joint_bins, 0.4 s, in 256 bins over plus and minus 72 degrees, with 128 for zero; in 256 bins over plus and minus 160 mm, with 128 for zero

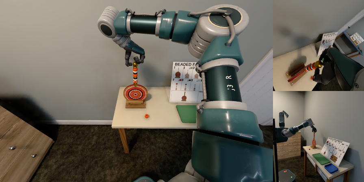R joints -52 147 64 85 92 -114 127, 557 -229 317, 0 0 -100, 3 -100 0, 18, tips 17 24 106, 17 70 108, 6 43 74, -10 40 66, -21 40 59. Torso joints 526. Base. Head -25 42. Camera 129 -38 554, 67 -31 -67, -42 -91 0

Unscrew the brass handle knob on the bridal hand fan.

128 128 128 129 128 128 128 25 129 132 128 129 123 128 128 128 128 128 128 128 128 128 128 128 128 128 128 128 128
